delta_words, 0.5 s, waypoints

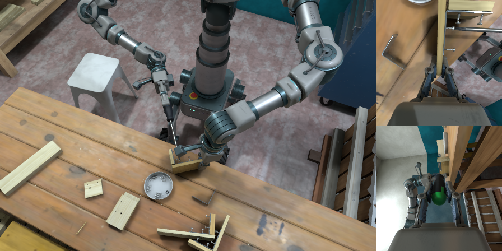R -63 777 547, 22 -1 -98, 7 100 1, 30. L 58 797 336, -16 99 -4, -23 0 97, 8. Base. Camera 1574, 2 86 51, 100 -2 0

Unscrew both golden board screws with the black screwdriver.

R right 3 down 3 tipaway 16 tipright 62 close 30 L left 1 away 1 cw 1 close 8 B500500500
